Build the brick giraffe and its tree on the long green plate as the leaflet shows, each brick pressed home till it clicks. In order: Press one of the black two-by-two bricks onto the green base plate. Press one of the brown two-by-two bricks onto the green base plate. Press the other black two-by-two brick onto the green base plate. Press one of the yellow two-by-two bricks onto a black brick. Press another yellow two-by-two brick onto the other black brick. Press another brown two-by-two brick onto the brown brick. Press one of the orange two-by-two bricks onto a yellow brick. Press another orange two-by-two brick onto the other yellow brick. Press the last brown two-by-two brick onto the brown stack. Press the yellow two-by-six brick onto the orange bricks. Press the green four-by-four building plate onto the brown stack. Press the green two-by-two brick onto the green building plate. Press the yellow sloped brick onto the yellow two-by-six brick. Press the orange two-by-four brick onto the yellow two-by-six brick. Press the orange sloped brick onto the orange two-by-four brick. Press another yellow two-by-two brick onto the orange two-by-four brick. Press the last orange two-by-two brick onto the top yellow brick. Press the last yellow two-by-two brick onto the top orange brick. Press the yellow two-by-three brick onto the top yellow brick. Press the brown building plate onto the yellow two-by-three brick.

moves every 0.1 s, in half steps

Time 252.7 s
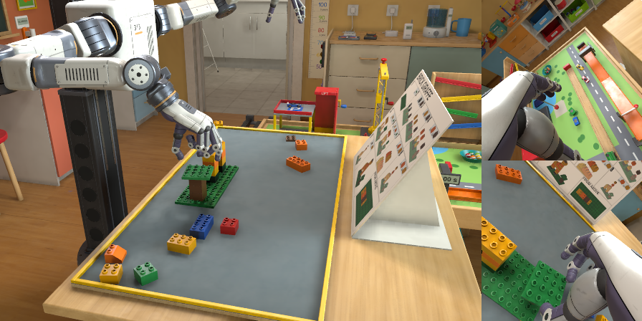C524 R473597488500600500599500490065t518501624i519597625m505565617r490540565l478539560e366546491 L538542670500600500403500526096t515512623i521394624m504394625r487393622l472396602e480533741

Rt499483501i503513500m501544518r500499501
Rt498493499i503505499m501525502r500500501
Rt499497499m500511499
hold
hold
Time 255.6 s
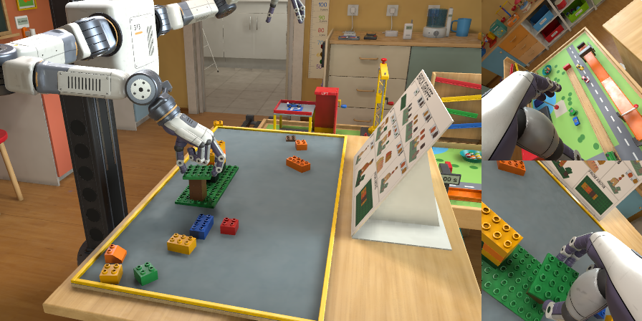C524 R473604488501600500599499490052t515515624i523582625m506582624r490540563l479539557e367546491 L538542670500600500403500526096t515512623i521394624m504394625r487393622l472396602e480533741

Rt502535492i499481498m500481496r500500497l501501497
R498508500t503532492i499480497m500481496r500500497
Rr500500497l500500498
Rt503533491r500501497l500500498
R496506500
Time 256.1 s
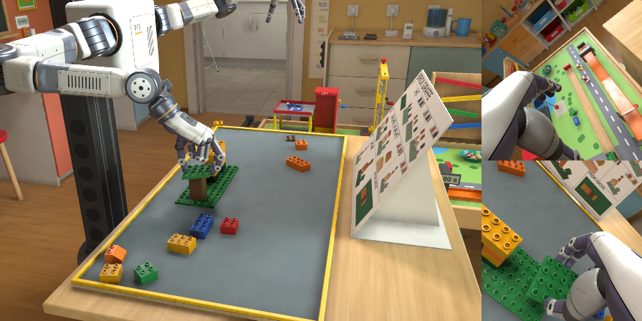C524 R473604488500600500599500490050t515515624i524580625m506580624r490540559l479540554e367546491 L538542670500600500403500526096t515512623i521394624m504394625r487393622l472396602e480533741

R498502500t504534491m499483496r500501498l500501498
R496498500500508500500
R494496504500520500500
R492498503500524500500t503536490i498481497m500482496r499501499l500501499
R496500502500520500500
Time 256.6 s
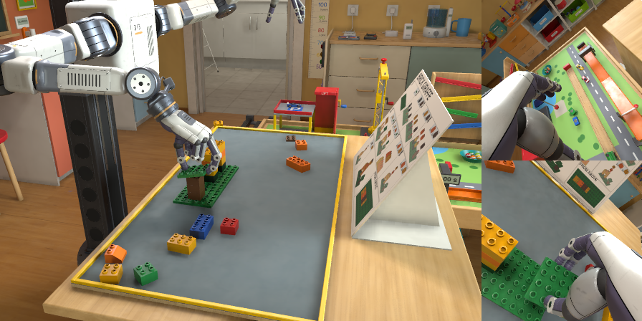C524 R472603488500600500598500478045t516517624i524577625m506577624r490542557l478541552e366546491 L538542670500600500403500526096t515512623i521394624m504394625r487393622l472396602e480533741

R500500500500512500500
Rt502536489r500501499l500500499
hold
hold
R500500498504500502500
R502500498510502507500
